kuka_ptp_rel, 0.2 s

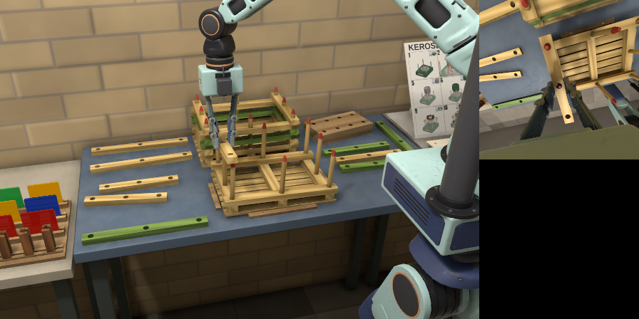R joints -47 44 4 83 1 56 49, 383 437 166, -9 0 -100, 0 -100 0, 23. Torso joints 399. Base. Camera -641 627 726, 84 -19 -51, -22 -97 -1

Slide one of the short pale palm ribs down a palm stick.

PTP_REL {A1 0.40, A2 0.44, A3 0.26, A4 -0.34, A5 0.36, A6 0.24, A7 -0.41}
GRIP(0.0)
